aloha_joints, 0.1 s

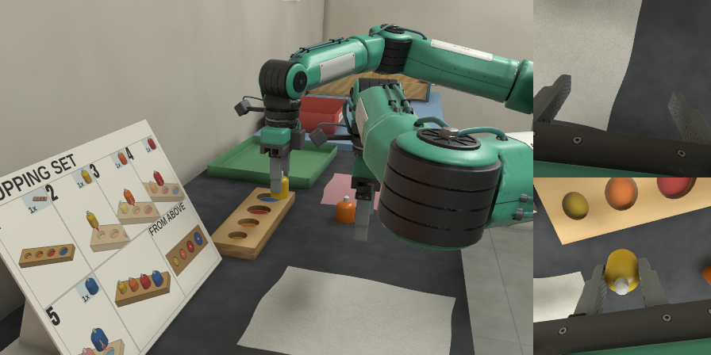R joints 102 6 -102 74 105 -83 71, 632 59 130, 0 -1 -100, -8 -100 1, 34. L joints 93 48 -88 127 94 -92 79, 449 173 122, 0 -1 -100, 1 -100 1, 110. Torso joints 536. Base. Camera 386 1045 478, 25 -91 -32, -96 -28 3
[1.629, 0.833, -1.527, 2.209, 1.647, -1.608, 1.388, 1.00, 1.789, 0.100, -1.782, 1.293, 1.830, -1.457, 1.233, 0.31, 0.536, 0.000, 0.000, 0.000]

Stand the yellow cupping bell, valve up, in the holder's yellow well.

[1.629, 0.833, -1.527, 2.209, 1.647, -1.608, 1.387, 1.00, 1.743, -0.034, -1.769, 1.034, 1.812, -1.487, 1.065, 0.27, 0.536, 0.000, 0.000, 0.000]
